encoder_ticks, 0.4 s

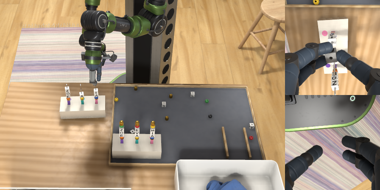R joints -20 -12 37 14 -64 10, 73 -199 505, 0 0 -100, 100 0 0, 27, tips 0 -23 145, 12 22 147, -12 22 147. L joints -5 6 119 -23 -92 -149, 515 225 997, -1 -1 -100, 83 56 -2, 7, tips 0 13 145, 12 -8 145, -12 -13 147. Torso joints 684. Base. Camera 1283 1043 2102, -54 -42 -73, -63 78 2
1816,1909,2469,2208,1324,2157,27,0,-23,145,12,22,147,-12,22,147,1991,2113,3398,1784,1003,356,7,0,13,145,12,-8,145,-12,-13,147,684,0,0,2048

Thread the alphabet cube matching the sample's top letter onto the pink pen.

1816,1909,2469,2208,1324,2157,27,0,-23,146,12,21,147,-12,21,147,1990,2105,3390,1784,1018,363,0,0,7,143,12,-7,145,-12,-4,143,684,0,0,2048
